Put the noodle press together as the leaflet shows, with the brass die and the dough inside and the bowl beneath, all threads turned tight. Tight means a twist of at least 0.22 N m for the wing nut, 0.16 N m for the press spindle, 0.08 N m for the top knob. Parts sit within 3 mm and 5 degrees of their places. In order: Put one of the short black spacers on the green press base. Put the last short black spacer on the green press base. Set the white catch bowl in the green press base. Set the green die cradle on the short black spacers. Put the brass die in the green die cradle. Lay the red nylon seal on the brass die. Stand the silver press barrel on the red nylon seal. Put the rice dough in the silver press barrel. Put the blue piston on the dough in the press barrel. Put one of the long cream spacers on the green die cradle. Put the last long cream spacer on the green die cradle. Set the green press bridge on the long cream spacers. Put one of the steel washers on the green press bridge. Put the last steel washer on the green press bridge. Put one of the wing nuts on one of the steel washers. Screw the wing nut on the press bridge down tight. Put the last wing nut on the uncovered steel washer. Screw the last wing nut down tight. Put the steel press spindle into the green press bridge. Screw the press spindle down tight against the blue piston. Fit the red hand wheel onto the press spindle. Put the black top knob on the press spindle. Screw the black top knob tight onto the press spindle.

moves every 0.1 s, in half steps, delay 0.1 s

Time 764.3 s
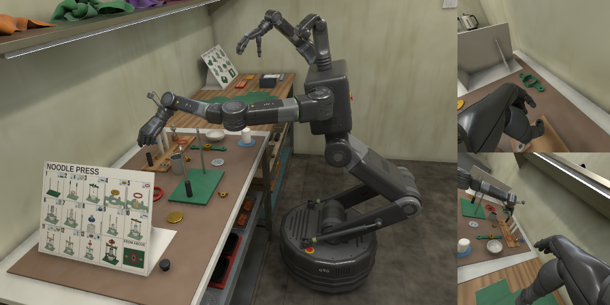C529 R517589672474596488413471459096t515488623i521606624m504606625r487607622l472604602e602599721 L391653558460589524552500585022t515479624i515428625m507456574r490460566l479461560e494616529

L502526500
L502504500
hold
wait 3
L501498496
hold
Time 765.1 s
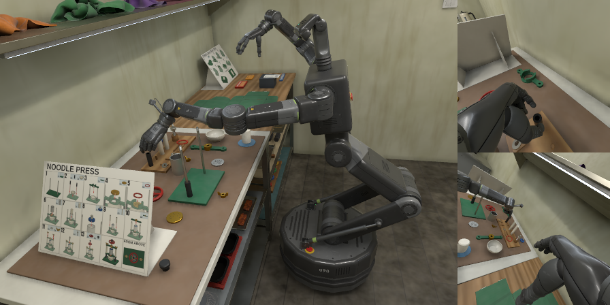C529 R517589672474596488414471459096t515488623i521606624m504606625r487607622l472604602e602599721 L391658558460589524553500585022t515479624i515428625m507456574r490460566l479461560e494621530

L501498496
hold
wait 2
L502512498
L501528496
L501536496
